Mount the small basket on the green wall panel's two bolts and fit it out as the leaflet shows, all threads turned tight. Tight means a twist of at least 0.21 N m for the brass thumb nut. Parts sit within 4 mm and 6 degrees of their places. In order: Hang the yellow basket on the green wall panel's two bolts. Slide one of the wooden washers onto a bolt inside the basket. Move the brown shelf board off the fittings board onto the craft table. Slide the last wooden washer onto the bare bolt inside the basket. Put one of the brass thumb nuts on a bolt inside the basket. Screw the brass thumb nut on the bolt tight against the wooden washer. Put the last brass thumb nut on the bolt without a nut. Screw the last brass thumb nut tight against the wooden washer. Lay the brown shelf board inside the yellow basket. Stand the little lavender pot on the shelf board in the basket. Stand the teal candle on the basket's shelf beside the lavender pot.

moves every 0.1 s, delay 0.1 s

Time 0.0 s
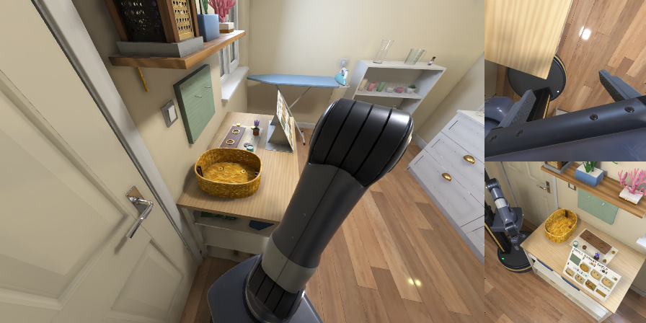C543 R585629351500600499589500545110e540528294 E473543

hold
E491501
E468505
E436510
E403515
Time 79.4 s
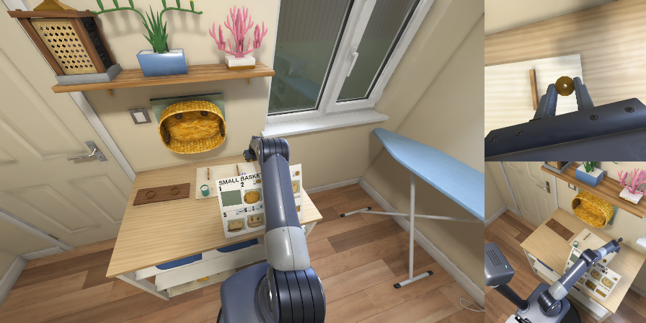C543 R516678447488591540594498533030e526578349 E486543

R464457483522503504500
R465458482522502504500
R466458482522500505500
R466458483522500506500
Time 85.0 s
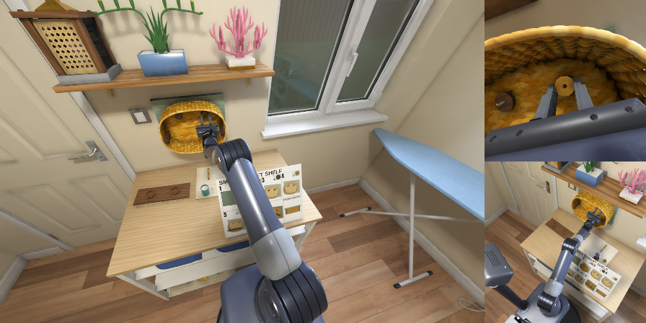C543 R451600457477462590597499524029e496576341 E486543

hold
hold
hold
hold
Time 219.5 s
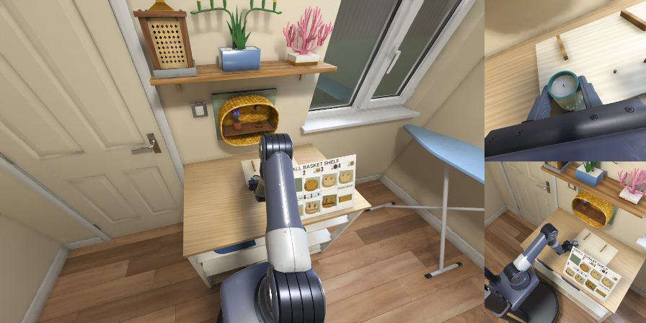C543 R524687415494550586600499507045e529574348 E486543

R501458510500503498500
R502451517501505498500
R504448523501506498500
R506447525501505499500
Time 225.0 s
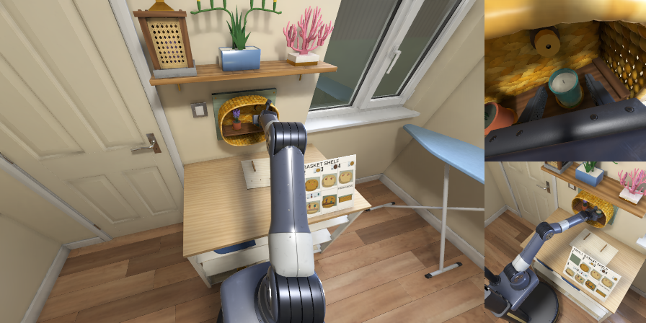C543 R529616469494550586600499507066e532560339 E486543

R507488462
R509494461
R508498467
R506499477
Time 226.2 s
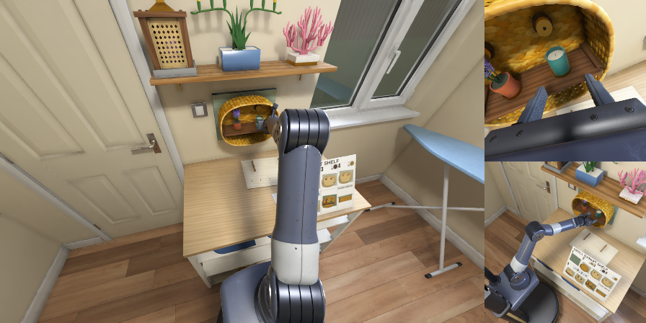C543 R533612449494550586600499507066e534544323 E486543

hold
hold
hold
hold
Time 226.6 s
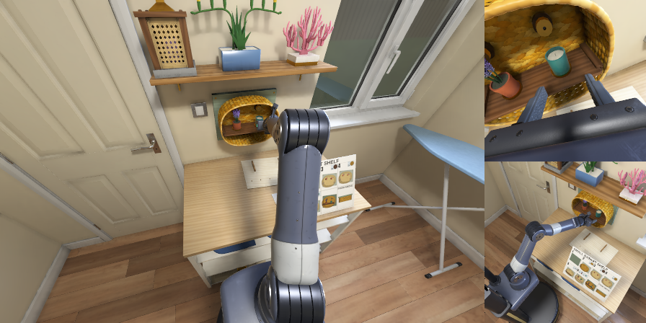C543 R533612449494550586600499507066e534544323 E486543

done
